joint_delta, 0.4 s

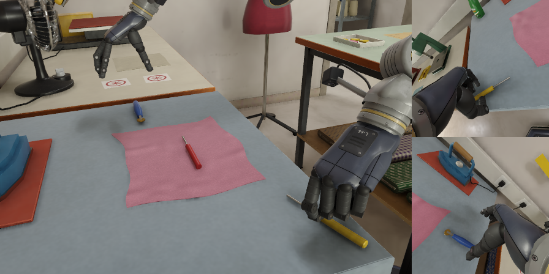R joints 49 54 -57 57 48 -56 -7, 637 -392 126, 0 0 -100, 100 3 0, 96, tips 15 -12 123, 21 106 124, 4 106 125, -13 107 122, -28 104 102. L joints -12 -10 -11 103 -27 -65 46, 403 137 19, 0 0 -100, -95 -32 0, 16, tips 17 -25 106, 17 -69 108, 6 -44 74, -10 -40 66, -21 -39 59. Torso joints 724. Camera 675 456 346, -24 -86 -45, -96 29 -4

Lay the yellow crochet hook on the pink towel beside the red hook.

Rt500500500 L501501502491502508501501t500500500i500500500m500500500r499499500l500500499
